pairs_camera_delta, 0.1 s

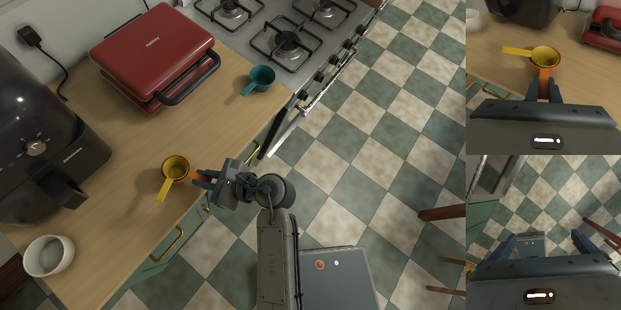R 735 -251 647, -6 36 93, 99 -6 9, 110. L -85 59 596, -83 -9 56, 34 -87 36, 17. Camera 636, 7 -36 -93

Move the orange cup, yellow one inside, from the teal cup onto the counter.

R: position x=+1 y=+0 z=+1 rotation rx=+0.0 ry=-0.1 rz=+0.0 | L: position x=-3 y=+10 z=+15 rotation rx=+0.0 ry=-0.2 rz=-0.3 grip=-17
